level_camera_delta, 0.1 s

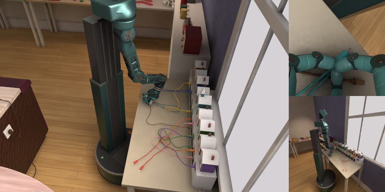R 35 1295 1363, -52 83 19, -8 -28 96, 3, tips 0 -12 137, 5 3 134, -10 5 136. Base. Camera 1309, 1 67 74, 100 -2 0

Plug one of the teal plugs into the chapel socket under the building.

R500486500500500500497t500505496i498499498m506497496 B500500500
